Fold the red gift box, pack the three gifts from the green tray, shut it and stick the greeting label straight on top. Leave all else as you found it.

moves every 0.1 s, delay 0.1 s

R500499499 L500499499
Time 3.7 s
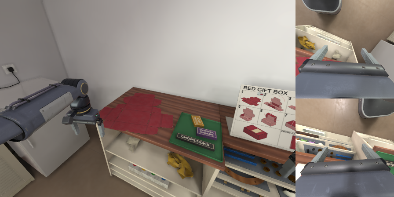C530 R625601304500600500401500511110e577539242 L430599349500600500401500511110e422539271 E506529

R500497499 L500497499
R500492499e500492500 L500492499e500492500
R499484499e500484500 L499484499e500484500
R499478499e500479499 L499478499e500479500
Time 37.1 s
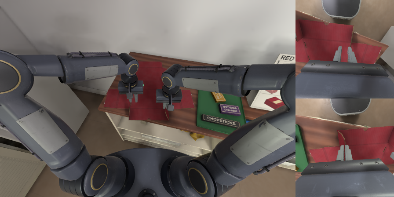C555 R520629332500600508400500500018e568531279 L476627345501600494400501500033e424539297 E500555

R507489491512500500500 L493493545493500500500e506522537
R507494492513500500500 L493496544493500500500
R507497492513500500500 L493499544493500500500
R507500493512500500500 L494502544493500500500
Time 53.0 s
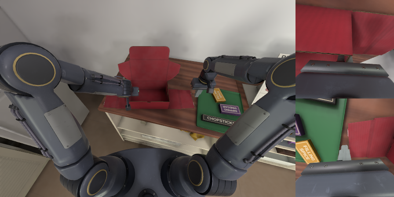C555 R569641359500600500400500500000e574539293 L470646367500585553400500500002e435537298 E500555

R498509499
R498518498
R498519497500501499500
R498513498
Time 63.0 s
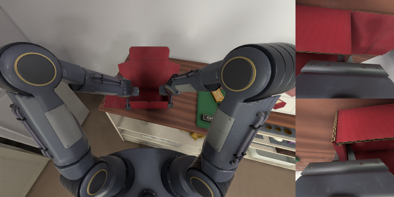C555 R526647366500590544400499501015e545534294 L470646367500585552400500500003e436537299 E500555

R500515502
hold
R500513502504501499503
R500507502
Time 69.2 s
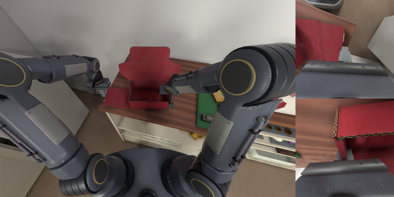C555 R527644366501588547400501501009e543533290 L430640360499600500400499501000e417541295 E500555

L519482499
L523484499
L527488499
L530494499
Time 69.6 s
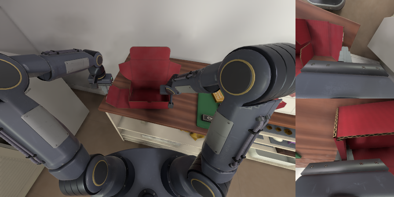C555 R527644366501588547400501501009e543533291 L437633360499600500400499501000e419539293 E500555

L530499499
L527502498
L523506498
L512515499
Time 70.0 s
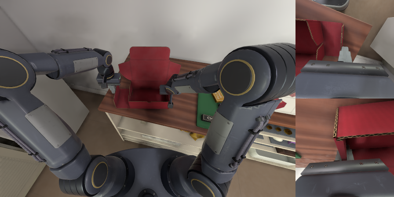C555 R526644366501588547400501501009e543533290 L448634360499600500400499501000e422539296 E500555

L498524500
L488529500
L486528499
L490522499e493508509
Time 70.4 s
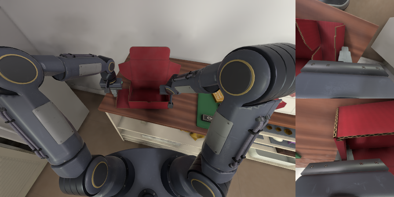C555 R526644366501588547400501501009e543533290 L446645360500600500400500501000e421542300 E500555

L497514499
L503506499
L506501499
L507497499
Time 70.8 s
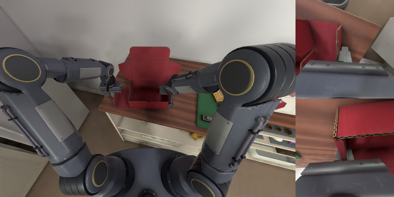C555 R526644366501588547400501501009e543533291 L445649360499600500400499501000e421543302 E500555

L506492499500500499500
L505485500503500494500
L506480500505500488500
L509478499506499484500
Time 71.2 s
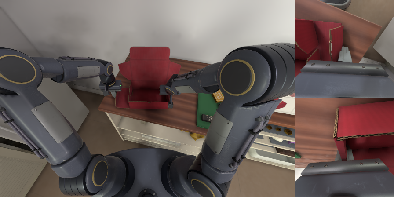C555 R526644366501588547400501501009e543533290 L447645360505600502400505501000e420542300 E500555

L511477499507499482538
L515478499506499481500
L518479500506499481500
L521483500506498482500
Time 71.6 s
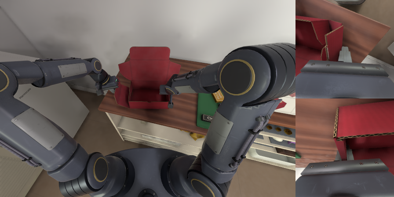C555 R527644366501588547400501501009e543533291 L451636360530595511405530501004e413540291 E500555

L523487499505497482534
L515492499503498487500
hold
L502498499
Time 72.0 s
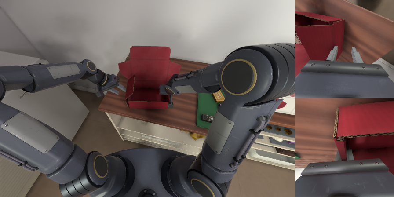C555 R526644366500588547400499501009e544533291 L458632360548586518413549501045e409540286 E500555

L501498499501500500500
L506494504506497500500
L512490511512493499500
L519490514515492501500
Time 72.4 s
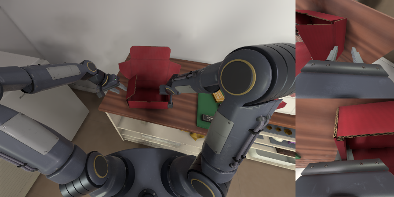C555 R526644366501588547400500502009e543533290 L460631361548584524413549501045e409540285 E500555

L522494514515492505500
L523499511512494510500
L520502506508496514500
L516506502504498516500
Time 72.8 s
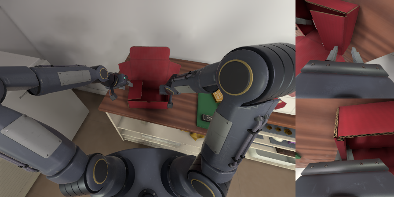C555 R526644366502588548400501502009e542533291 L469629367534582545408538501045e419535284 E500555

L512508500502499517497
L505510500500500517500
L502511500500500517495e529498509
L498511499500499516500e527499509
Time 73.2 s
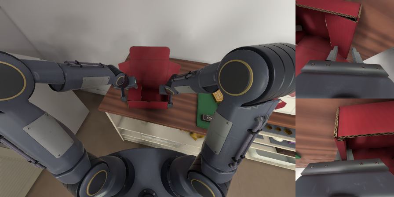C555 R526644366501588548400500502009e542533291 L472632367517587547402518502045e430532287 E500555

L497512499500499515490
L495513499501500511500
L494516499500500505490
L493518499500500501488
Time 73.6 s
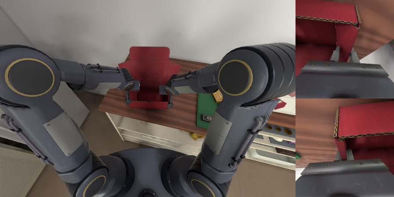C555 R526644366501588548400500502009e542533291 L471637367501588548400500501024e442532290 E500555

L492522499
L492522499
hold
hold
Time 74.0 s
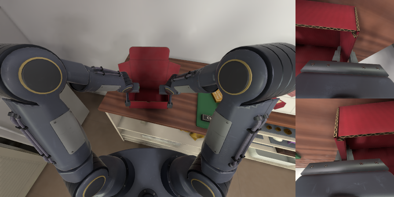C555 R526644367501588547400500502009e542533291 L471641368502587549400502502022e443533292 E500555

L493512498
L493510498
hold
L493507498498499502500
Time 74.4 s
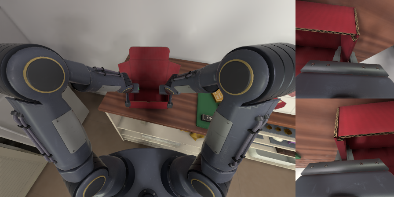C555 R526644366501588547400500502009e542533291 L471642367502587549400501502021e444533292 E500555

hold
L494504499
R501501499500500500506 L495503499499499502497
L495503499499499501497
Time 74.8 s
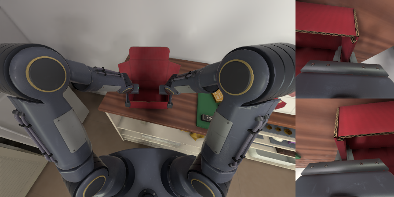C555 R526644366501588547400500502009e542533291 L470643367502588548400501502020e444534293 E500555

L495502499499499501497
L495502499499499501497
L496502499500499501497
hold
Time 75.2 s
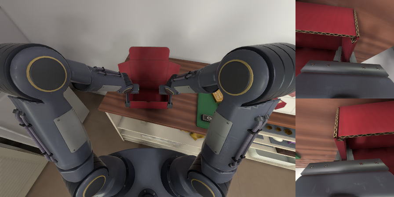C555 R526644366501588547400500502009e542533291 L470643367501588548400501501017e444534293 E500555

L496505499499500501497
L496511499
L497517499499499501497
L497519499
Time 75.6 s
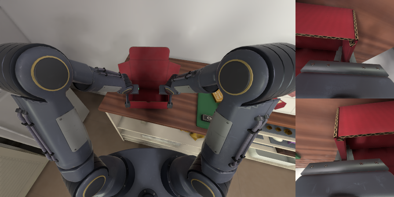C555 R526644366501588547400500502009e542533291 L470645368501588547400500502015e445534294 E500555

L497520499500499501497
L497519499500499501497
L497517499501500500497
L497516500502499500497
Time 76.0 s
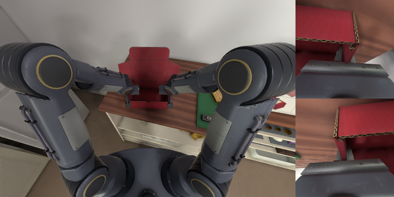C555 R526645367501588547400500502009e542533292 L470646367501589545400500502014e445535296 E500555

hold
hold
L498515502
hold
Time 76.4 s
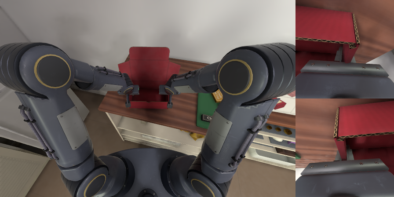C555 R526644367501588547400500502009e542533291 L470647367500590543400500501014e444535296 E500555

L498515502505501500503
hold
L498512502505500500505
L498506502
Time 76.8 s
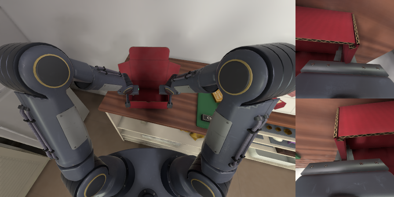C555 R525644367501588547400500502009e542533291 L470647367500590543400500501018e443535297 E500555

L499500502
L498494502
R501501499499500500524 L498493502505500501514
L499494501
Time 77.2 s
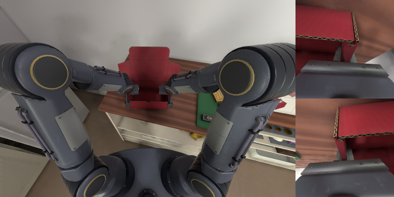C555 R526644366501588547400500502009e543533291 L469645367500589545400500501026e444535295 E500555

L500497501
R501500499
hold
hold
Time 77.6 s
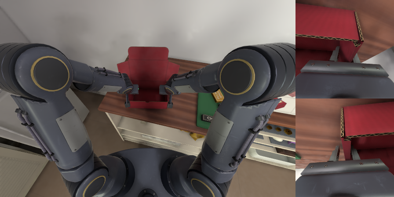C555 R526645366501589547400500502033e543533291 L469644367500588547400499501033e445534293 E500555

hold
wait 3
L500501500
hold
hold
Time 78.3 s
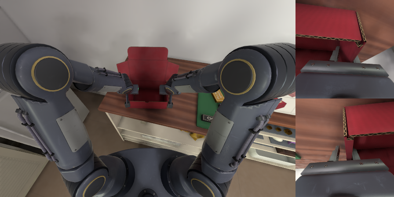C555 R526645366501589546400500502033e543533291 L469644367500588547400500501033e445534293 E500555

hold
R496499499501500500500 L496498500500501499500
R493499499501501499500 L493496501500502499497
R494499499 L494497501
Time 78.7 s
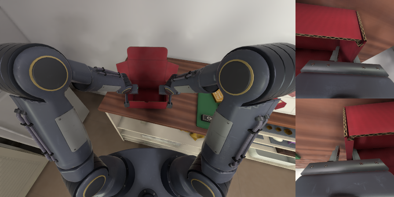C555 R525644366502588547400501502033e541533290 L468644367501588547400500502033e443534293 E500555

R497499499
L500500500500500500497
L500500499500500500497
hold
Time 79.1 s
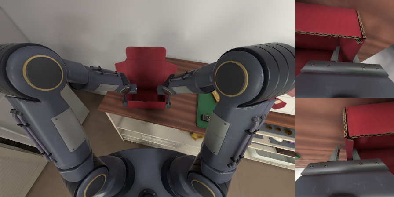C555 R524644366502588547400501503033e540533290 L467644368502588547400501503027e442534293 E500555

L500499499500500501497
hold
L501499499501500500497
hold
